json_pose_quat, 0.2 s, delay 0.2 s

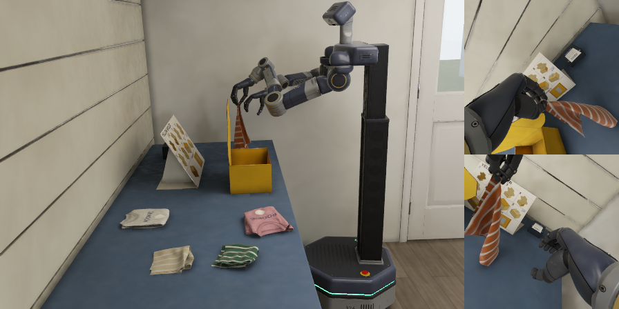R 516 -203 233, 29 24 -93, 92 20 34, 50, tips 14 14 124, 21 79 125, 4 79 126, -13 80 122, -28 81 109. L 567 -1 317, 15 22 -96, -98 -7 -17, 0, tips 15 -45 122, 22 -56 125, 4 -57 124, -12 -53 122, -27 -56 109. Base. Camera 260 2282 728, 15 -95 -29, -99 -14 -4
{"right": {"position": [0.516, -0.203, 0.233], "rotation": [0.041, 0.604, 0.773, 0.189], "gripper": 0.050, "thumb": [0.014, 0.014, 0.124], "index": [0.021, 0.079, 0.125], "middle": [0.004, 0.079, 0.126], "ring": [-0.013, 0.080, 0.122], "little": [-0.028, 0.081, 0.109]}, "left": {"position": [0.567, -0.001, 0.317], "rotation": [0.133, -0.730, 0.670, 0.020], "gripper": 0.000, "thumb": [0.015, -0.045, 0.122], "index": [0.022, -0.056, 0.125], "middle": [0.004, -0.057, 0.124], "ring": [-0.012, -0.053, 0.122], "little": [-0.027, -0.056, 0.109]}, "base": [0.000, 0.000, 0.000]}

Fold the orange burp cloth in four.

{"right": {"gripper": 0.051, "thumb": [0.015, 0.014, 0.124], "middle": [0.004, 0.079, 0.125]}, "left": {"thumb": [0.016, -0.049, 0.120], "index": [0.021, -0.052, 0.123], "middle": [0.004, -0.056, 0.124]}}
